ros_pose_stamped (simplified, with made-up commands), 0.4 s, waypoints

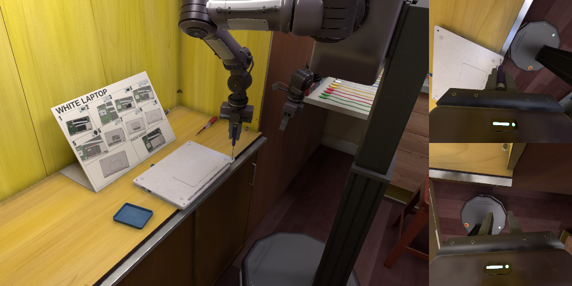R 254 -182 842, 17 3 -99, 16 -99 0, 32. L 348 79 884, 0 1 -100, -94 -33 0, 15. Base. Camera -104 1006 1501, 42 -73 -54, -85 -53 5
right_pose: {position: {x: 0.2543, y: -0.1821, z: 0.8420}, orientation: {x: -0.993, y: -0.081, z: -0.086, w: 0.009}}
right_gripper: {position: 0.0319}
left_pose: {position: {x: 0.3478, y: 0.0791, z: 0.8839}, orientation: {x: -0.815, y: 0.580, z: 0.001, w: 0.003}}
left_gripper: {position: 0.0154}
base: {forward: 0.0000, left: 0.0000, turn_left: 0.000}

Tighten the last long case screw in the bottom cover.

right_pose: {position: {x: 0.2544, y: -0.1817, z: 0.8423}, orientation: {x: -0.993, y: -0.081, z: -0.086, w: 0.008}}
left_pose: {position: {x: 0.3468, y: 0.0790, z: 0.8813}, orientation: {x: -0.508, y: 0.861, z: -0.001, w: -0.001}}
left_gripper: {position: 0.0001}
base: {forward: 0.0000, left: 0.0002, turn_left: 0.000}
